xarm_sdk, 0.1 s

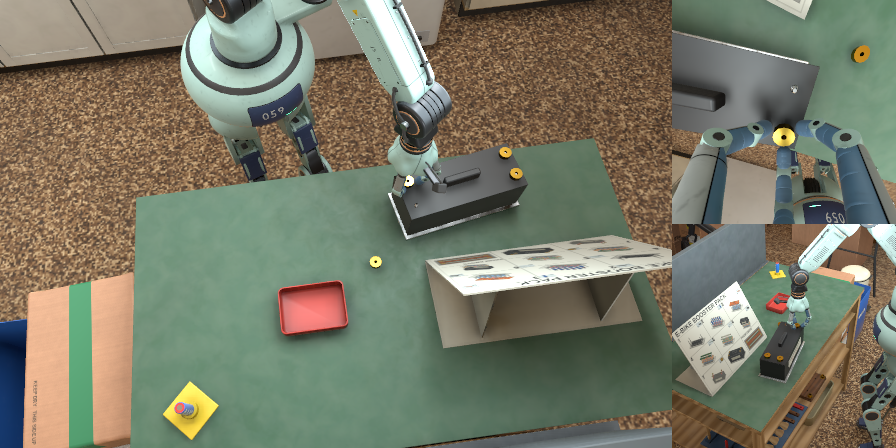R 469 127 122, 0 1 -100, -52 -85 0, 31, tips 0 -24 146, 20 12 147, -20 12 147. Base. Camera 850 -241 1097, -35 18 -92, 51 86 -3
arm.set_servo_cartesian([468.9, 127.0, 121.7, -179.9, 0.3, -31.5])
arm.set_gripper_position(186)
arm.move_thumb(0.0, -23.8, 146.3)
arm.move_index(20.3, 12.0, 146.6)
arm.move_middle(-20.2, 11.5, 146.8)
base.move(0.0, 0.0, 0.0)

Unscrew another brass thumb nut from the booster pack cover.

arm.set_servo_cartesian([469.1, 127.2, 121.7, -179.9, 0.3, -58.5])
arm.set_gripper_position(130)
arm.move_thumb(0.0, -20.4, 146.3)
arm.move_index(16.7, 9.3, 146.6)
arm.move_middle(-15.9, 8.9, 146.8)
base.move(0.0, 0.2, 0.0)
